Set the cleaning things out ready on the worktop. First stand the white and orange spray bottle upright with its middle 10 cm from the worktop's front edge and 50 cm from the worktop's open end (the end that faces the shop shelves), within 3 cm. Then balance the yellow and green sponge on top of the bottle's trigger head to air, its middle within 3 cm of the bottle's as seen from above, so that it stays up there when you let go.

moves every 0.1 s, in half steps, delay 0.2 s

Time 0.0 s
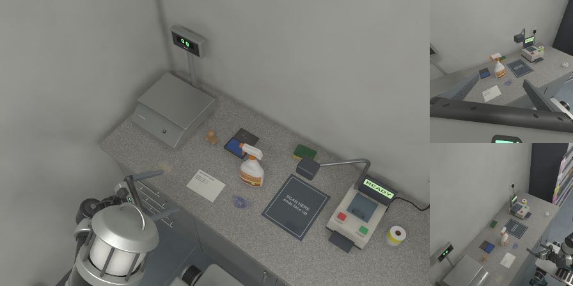C556 R443788398572550548539528412128e406748277

hold
R492486499501498498500
R482466498501494496500
R463434495503488492500
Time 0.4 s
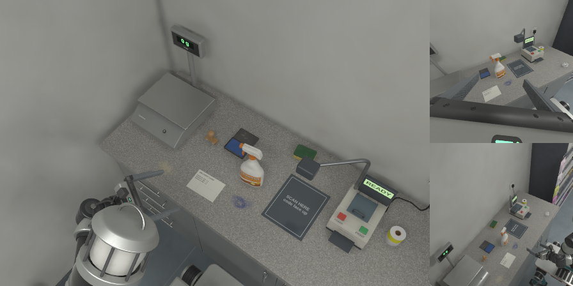C556 R443788398572550548539528412128e406748277

R450406491504484489500
R440384489505480487500
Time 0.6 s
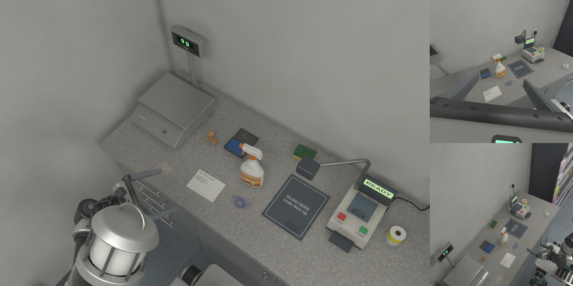C556 R442785398572549550541528413128e406748277

R435372487505480485500e520496473
R433366484506478483500e519496477
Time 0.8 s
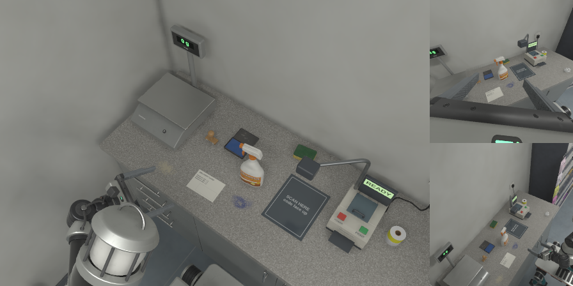C556 R438778398571546553546527416128e408747275

R432364482506478483500e516496480
R433362478508478484500e519492483
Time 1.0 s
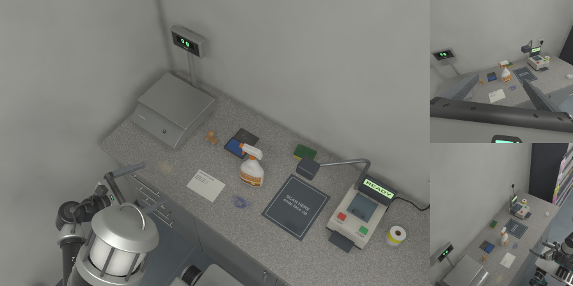C556 R432768397569543558552526419128e410746273

R436362477508480484500
R439362474509480482500
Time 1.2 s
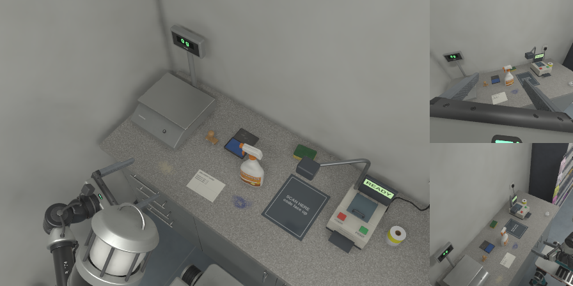C556 R427757395567539563558525423128e412746271

R440360472509480482500
R444360467510480484500
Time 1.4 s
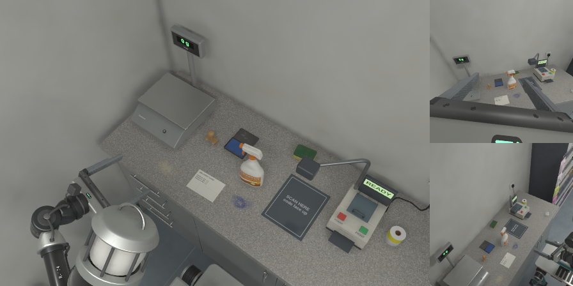C556 R422746393565535568564524427128e413745270

R446358466510482484500
R450358461510482484500
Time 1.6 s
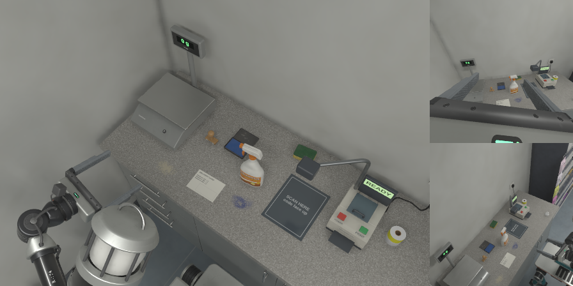C556 R417735391563530572569522431128e415744269

R454358456510484484500
R460360452510484484500
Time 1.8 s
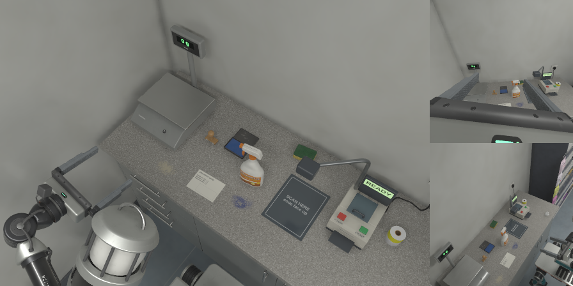C556 R413723388560526576573521435128e417743270

R467360445510484484500
R477362441510486484500
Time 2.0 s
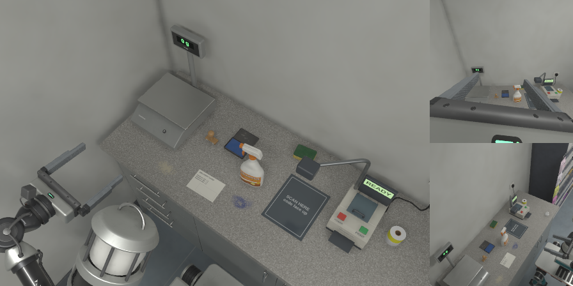C556 R409712385557521579577519439128e418741271

R488362432509488486500
R504368425509490488500
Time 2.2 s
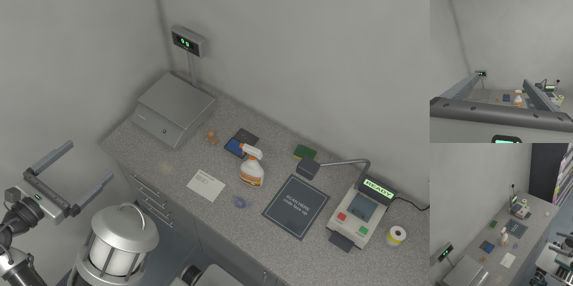C556 R406701380554517582580518443128e419740272

R518374419508492490500
R541386415505494491500
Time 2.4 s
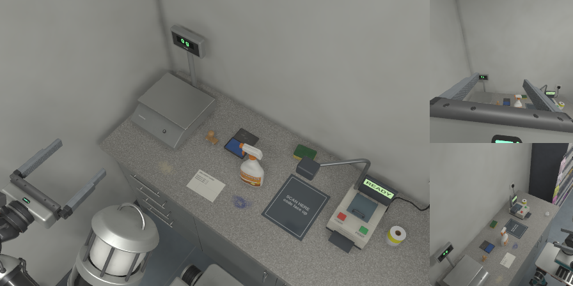C556 R405690375552514584583516446128e421739274

R564400412503496492500
R588420417499498496500
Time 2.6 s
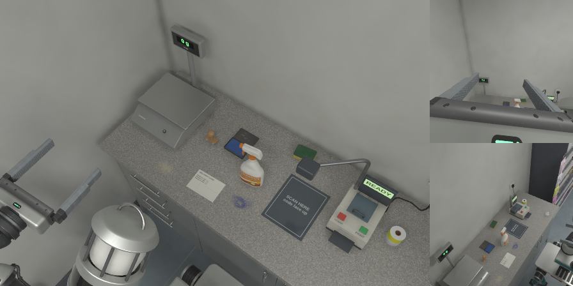C556 R407680368550511586585515449128e422737276

R610440425496500501500
R627460442492502505500
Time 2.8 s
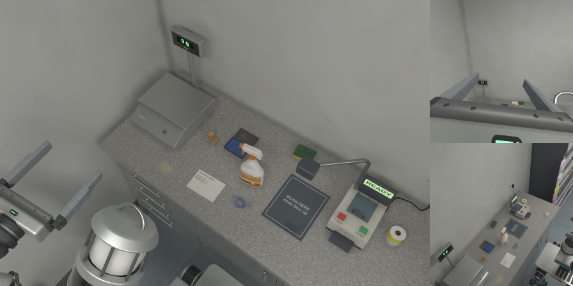C556 R412672361549509587586513450128e425735276

R638476460487502508500
R645492480483502511500
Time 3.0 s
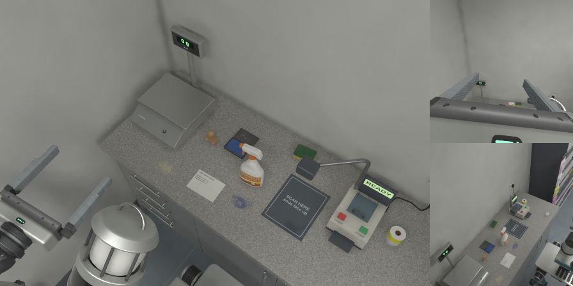C556 R420667355549510587586513450128e430733275

R647504498480502514500
R648516515479502516500
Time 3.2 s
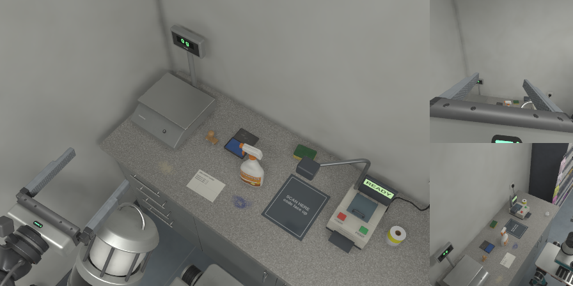C556 R431666352549515586585513450128e436731273

R645526529479500516500
R641538538481500517500
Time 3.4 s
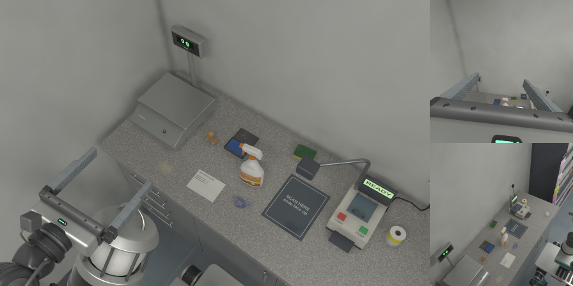C556 R443666352548521585585514449128e443730273

R638544541482500515500
R634554546484502515500
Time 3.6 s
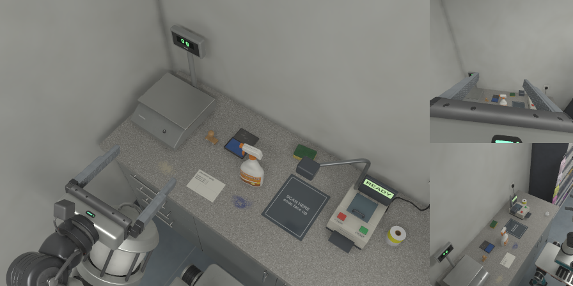C556 R454668354546528584585514449128e449728273

R631560550484504514500
R626568552486504514500
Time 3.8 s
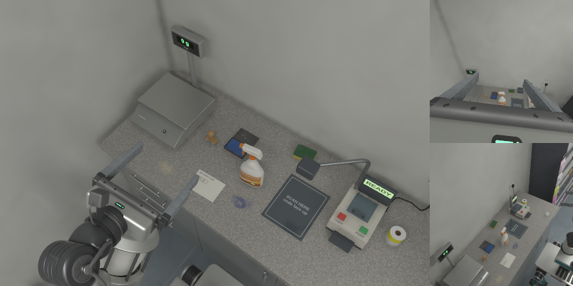C556 R465671358545534583584515448128e455728272

R622576551488504510500
R618582549490506509500
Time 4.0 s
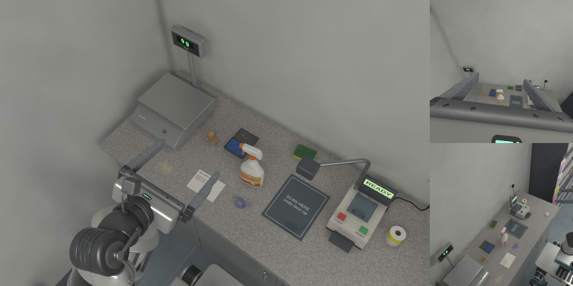C556 R478677363544540580583517446128e461728270

R613590547493508508500
R610594544495510507500
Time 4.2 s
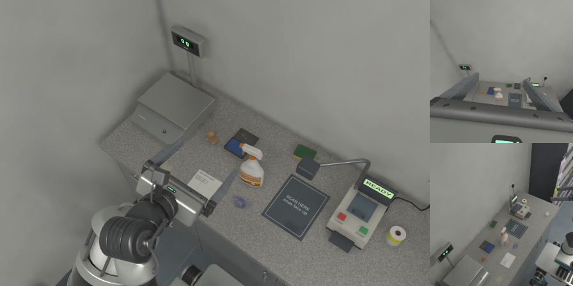C556 R485682366543543579582517445128e463728269

R606602543498510506500
R602606537501512503500
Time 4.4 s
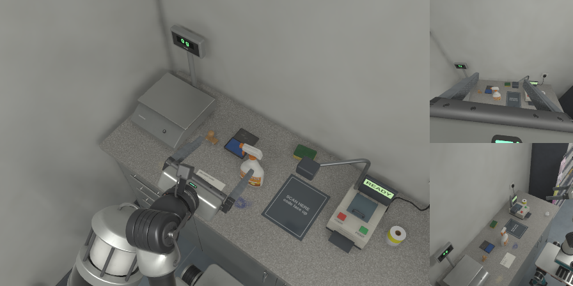C556 R494689370544546577580518443128e466729267

R597612533504512501500
R592614529506514500500
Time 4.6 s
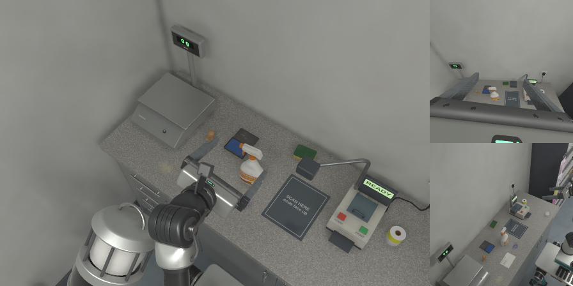C556 R503697373545547576578519441128e467730264

R587618525507516498500
R575608521508516496500
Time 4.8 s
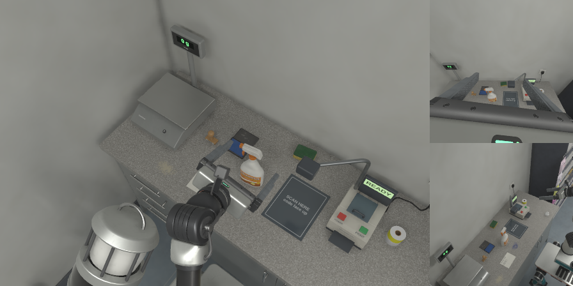C556 R511706376548547574576520439128e468732260

R559594513508514495500
R540566508
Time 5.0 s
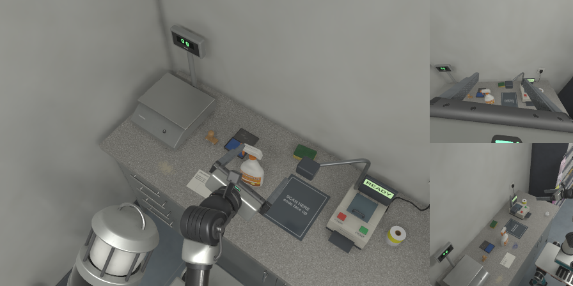C556 R519717379552545573573521435128e467735256

hold
hold
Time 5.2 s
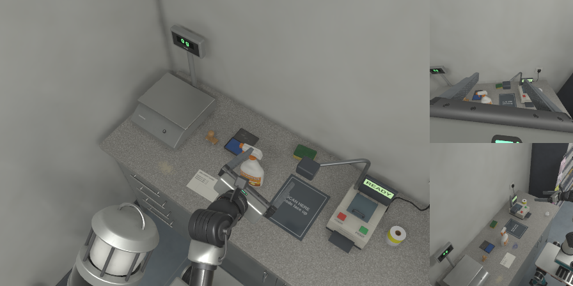C556 R523724379555542572571521433128e465736253

hold
hold
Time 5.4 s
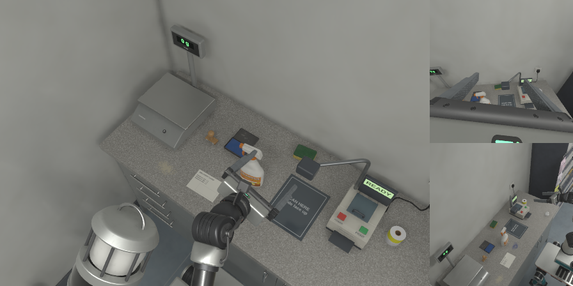C556 R524726380555542572571521433128e465737253

R502504501
R504520508500496500500
R507542517500492500500
